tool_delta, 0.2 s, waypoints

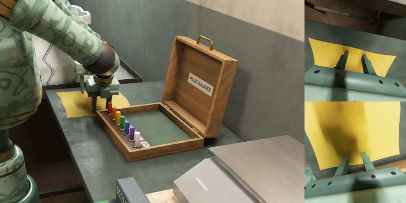R -150 591 1308, -7 98 18, 93 0 36, 40. L -223 592 1502, 0 100 0, 94 0 35, 41. Base. Camera 1426, 3 39 92, 100 -7 0

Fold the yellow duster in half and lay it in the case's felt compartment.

R500500502499499500490 L500500502500500500490 B500500500
